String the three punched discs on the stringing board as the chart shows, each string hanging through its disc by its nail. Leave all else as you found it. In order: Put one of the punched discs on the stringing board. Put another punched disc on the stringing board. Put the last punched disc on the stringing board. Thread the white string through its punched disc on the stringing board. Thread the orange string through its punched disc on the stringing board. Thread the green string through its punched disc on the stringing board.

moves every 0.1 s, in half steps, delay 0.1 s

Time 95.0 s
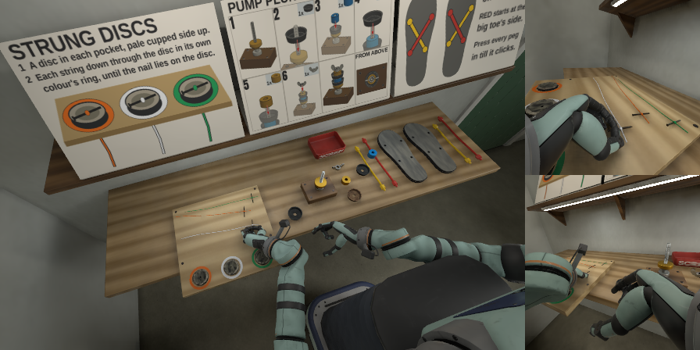C557 R530684308429565472463500593039t513504605i512575605m505537562e643662287 L477699325487564576599500517000t515468591i516457592m505464561e504658224

L496422481500530500500e432456454
L491418473500536500500m500500498e414436448
L485420467500538500500t500497499i500503498m500500498e412418444
L481424460500536500500e414400443
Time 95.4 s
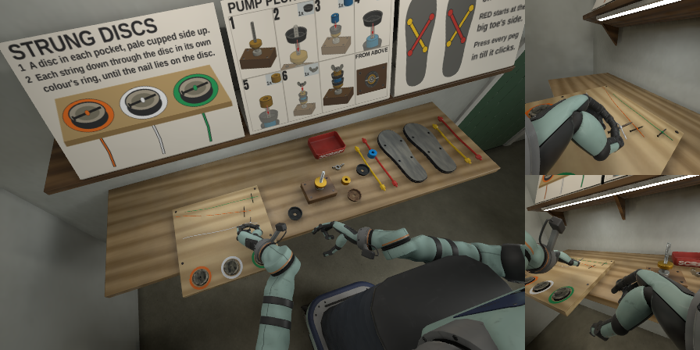C557 R530684308429565472463500593039t513504605i512575605m505537562e643662287 L476684321503564576600500495000t515468590i516457592m505463558e490649214

L476428451500536500500i501504498m500500498e419380440
L471432443500538500500t501496498i501504497m500499498e430364439
L470434439502538499500e446354443
L470436436502536499500e466356453
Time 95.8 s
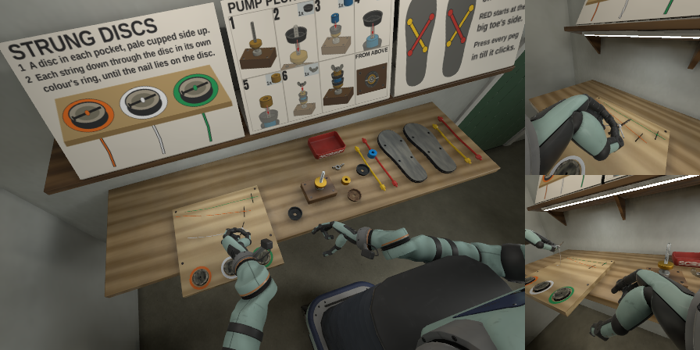C557 R530684308429565472463500593039t513504605i512575605m505537562e643662287 L471669310524565572595500468000t515467590i516457592m505463556e473623200

L468436437500536500500m500500499
L472438443500536500500
L474440448500534500500
L481448460501524502500
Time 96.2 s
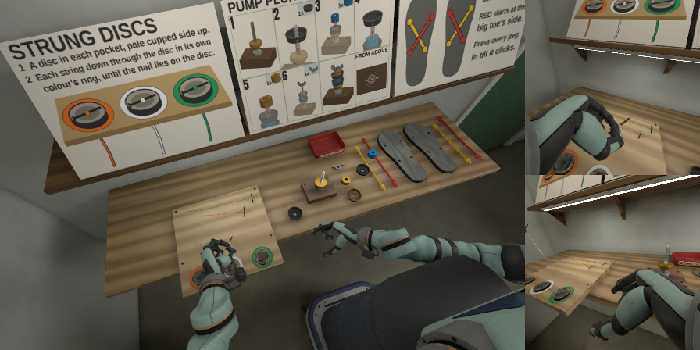C557 R530684308429565472463500593039t513504605i512575605m505537562e643662287 L465654295545565561581500441000t515467590i516457591m505463554e469588190

L489456476503514501500
L493462488502508499500
L496466493
L501468497500502500500e506482494
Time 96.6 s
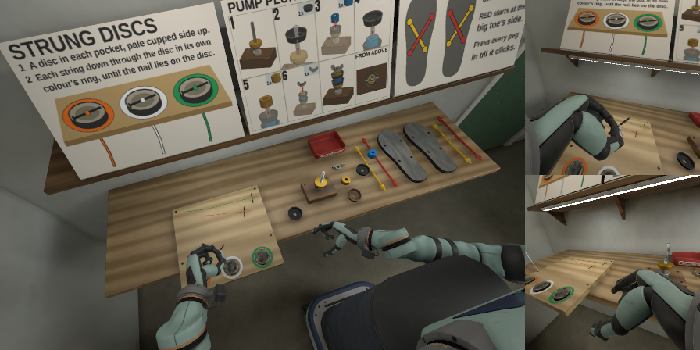C557 R530684308429565472463500593039t513504605i512575605m505537562e643662287 L462646290551565557574500433000t515467590i516457591m505463554e471581188

L503468501t500498499i500502499e507496489
L502476499m500500501e506504487
L499486498m500500502
L500492500
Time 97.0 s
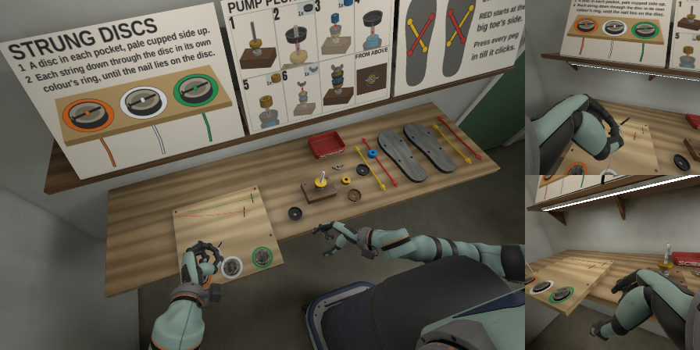C557 R530684308429565472463500593039t513504605i512575605m505537562e643662287 L462640290552565556574500432000t515467590i516457591m505463554e472578187

L503494501502500499500m500500502
L503496501
hold
hold
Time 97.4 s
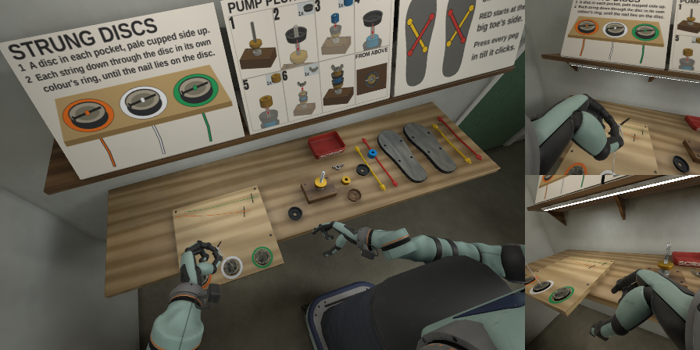C557 R530684308429565472463500593039t513504605i512575605m505537562e643662287 L462639290552564557574500432000t515467590i516457591m505463557e472578186

hold
L502496499
hold
hold
